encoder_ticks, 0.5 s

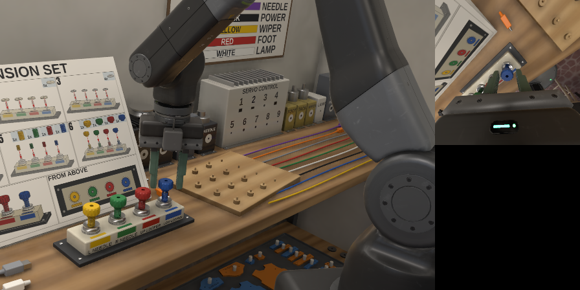R joints -43 39 99 0 42 48, 425 253 84, 0 0 -100, -9 -100 0, 37. Torso joints 462. Base. Camera -448 431 492, 90 -28 -34, -25 -96 11
1559,2492,3170,2051,2529,2596,37,462,0,0,2048

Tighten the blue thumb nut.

1557,2494,3166,2049,2534,1879,37,462,0,0,2048
